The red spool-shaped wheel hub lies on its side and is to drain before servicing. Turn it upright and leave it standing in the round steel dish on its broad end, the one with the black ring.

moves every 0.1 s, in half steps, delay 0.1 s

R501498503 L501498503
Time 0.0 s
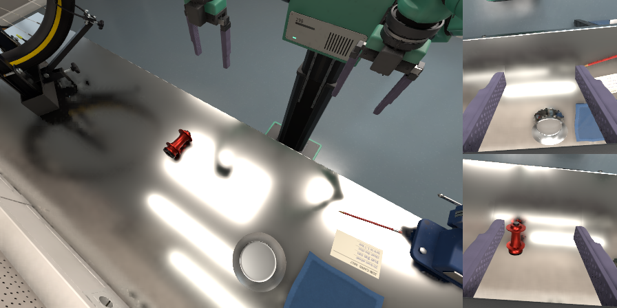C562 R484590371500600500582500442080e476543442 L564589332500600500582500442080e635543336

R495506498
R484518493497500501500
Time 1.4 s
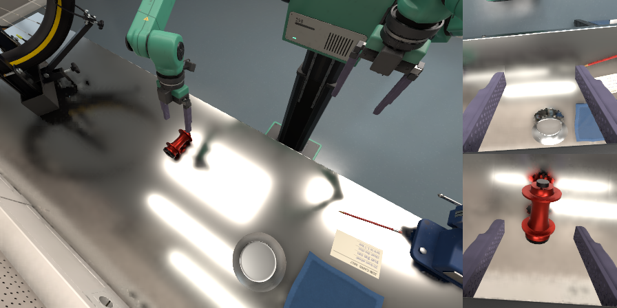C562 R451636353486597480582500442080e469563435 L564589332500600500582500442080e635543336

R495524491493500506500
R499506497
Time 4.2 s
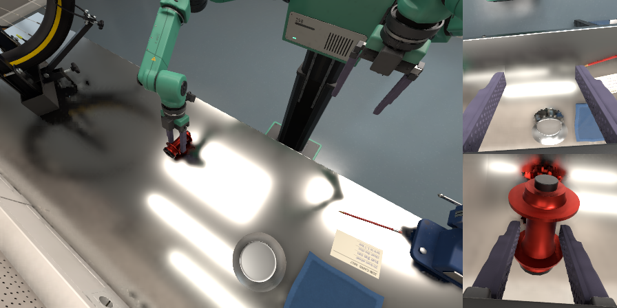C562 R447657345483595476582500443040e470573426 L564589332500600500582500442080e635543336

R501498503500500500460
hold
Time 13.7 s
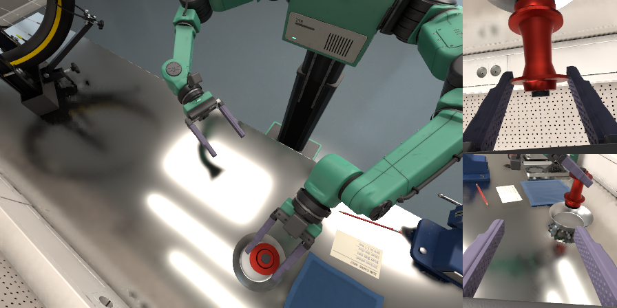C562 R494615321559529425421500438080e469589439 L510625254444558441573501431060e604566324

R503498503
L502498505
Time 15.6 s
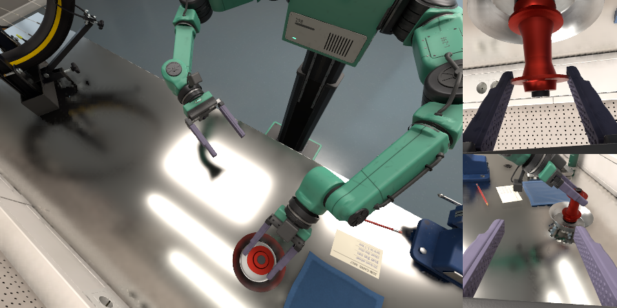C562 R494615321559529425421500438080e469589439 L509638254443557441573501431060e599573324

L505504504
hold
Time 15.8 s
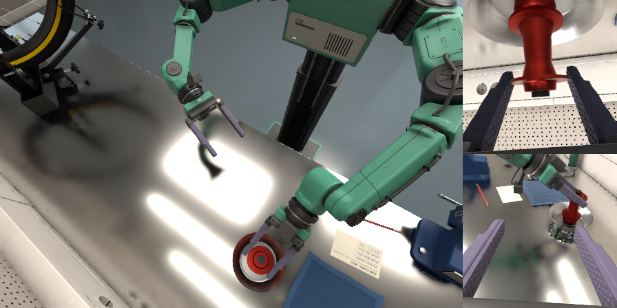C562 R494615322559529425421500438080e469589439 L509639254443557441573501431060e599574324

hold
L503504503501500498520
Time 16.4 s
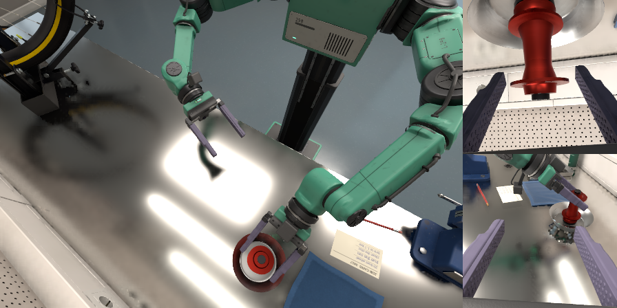C562 R494615321559529425421500438080e469589439 L509640254443558441573501431080e599574324

L510490513
L517482521
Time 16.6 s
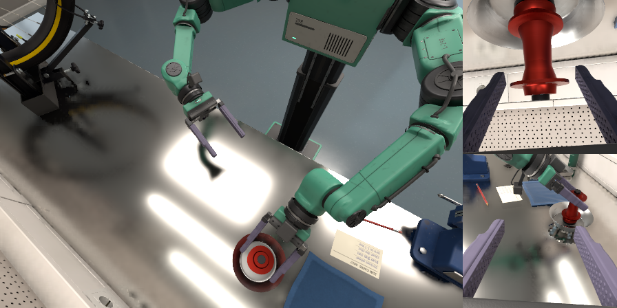C562 R494615321559529425421500438080e469589439 L509640254444558441573501431080e599574324

L528470530
L537458540e552466496
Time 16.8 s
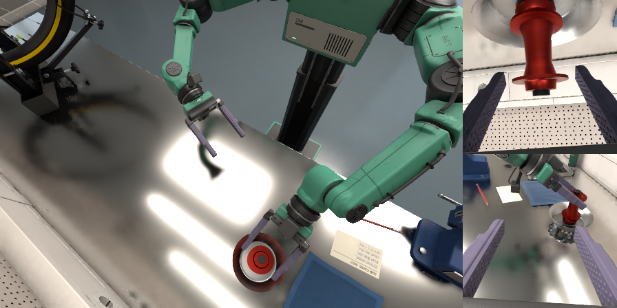C562 R494615321559529425421500438080e469589439 L510638256443557441573501431080e601571324

L545448548e564466499
L546438549e567464506
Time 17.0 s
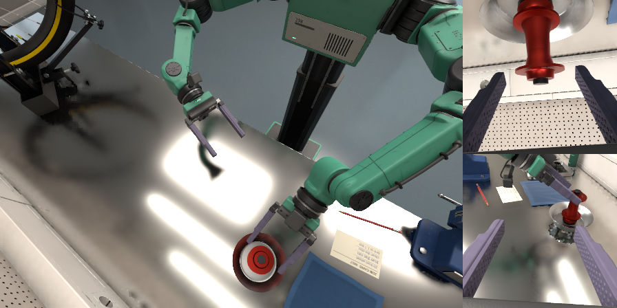C562 R494615321559529425421500438080e469589439 L514634260443557441573500431080e607567323

L542440544e557466510
L532446536
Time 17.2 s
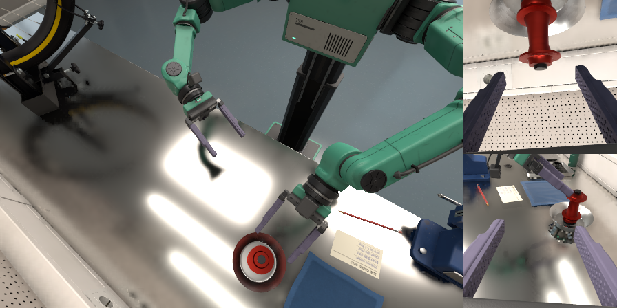C562 R494615321559529425421500438080e469589439 L520625266443557441573501431080e618561324

L522460525
L512474516
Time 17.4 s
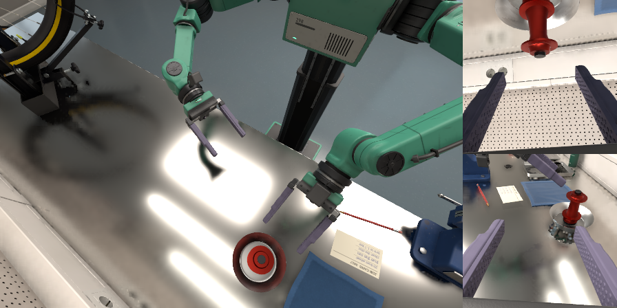C562 R495615322559529425421500438080e469589439 L523621269443557441573501431080e621559325

L508486508
L503494503
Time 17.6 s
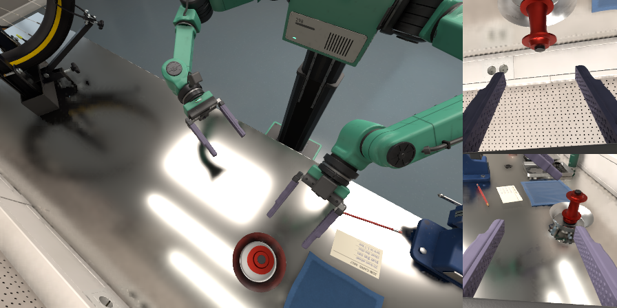C562 R494615322559529425421500438080e469589439 L524618271444557441573501431080e623558326

hold
hold
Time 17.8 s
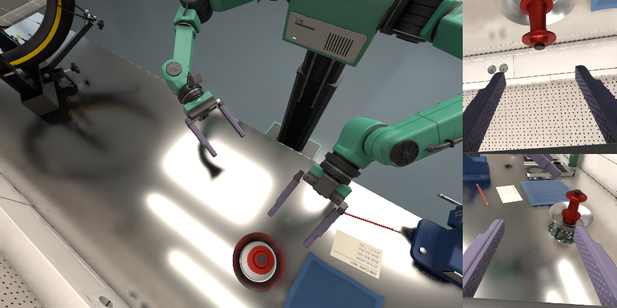C562 R494615321559529425421500438080e469589439 L524618271444558441573501431080e624558326

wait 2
L502498501
hold
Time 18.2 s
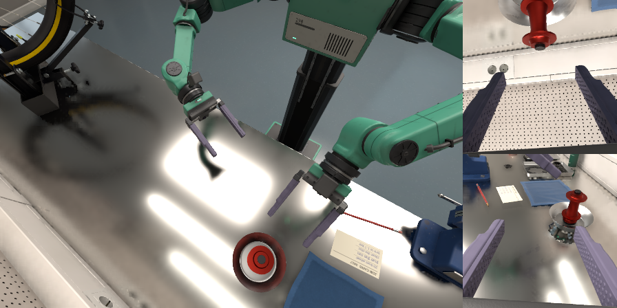C562 R494615321559529425421500438080e469589439 L524618271444558441573501431080e624558326

L502500501
hold
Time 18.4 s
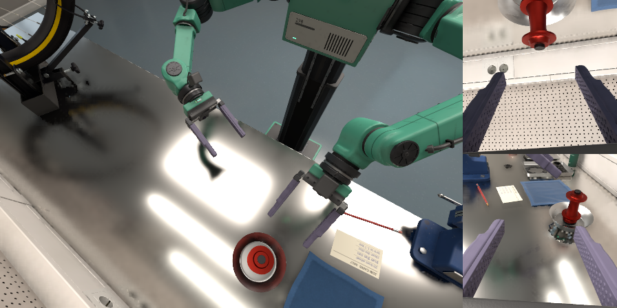C562 R494615321559529425421500438080e469589439 L524618270444558441573501431080e624558326

hold
hold
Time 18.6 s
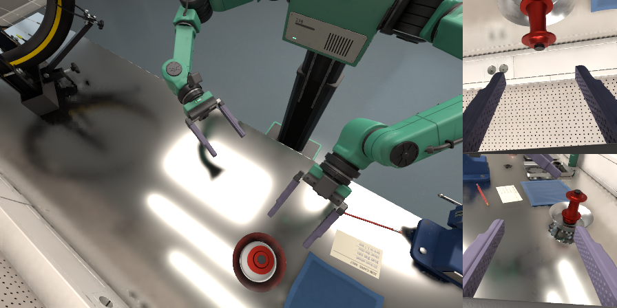C562 R494615321559529425421500438080e469589439 L524618270444558441573501431080e623558326

hold
hold
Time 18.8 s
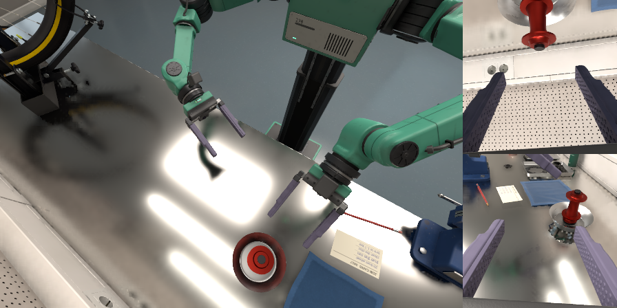C562 R494615321559529425421500438080e469589439 L524618270444558441573501431080e623558326

hold
hold
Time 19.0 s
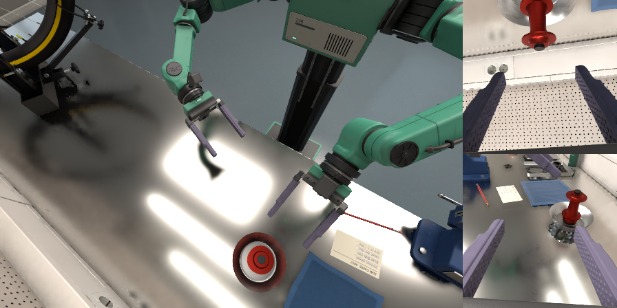C562 R494615321559529425421500438080e469589439 L524618270444558441573501431080e623558326

hold
hold
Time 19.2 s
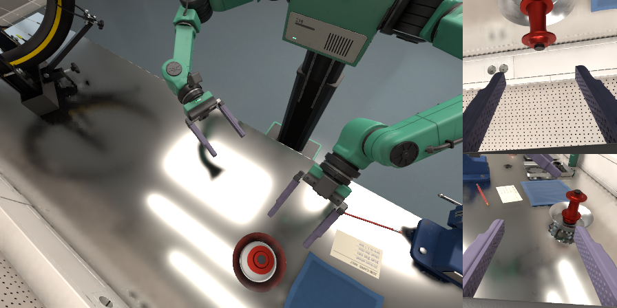C562 R494615321559529425421500438080e469589439 L524618270444558441573501431080e623558326

done
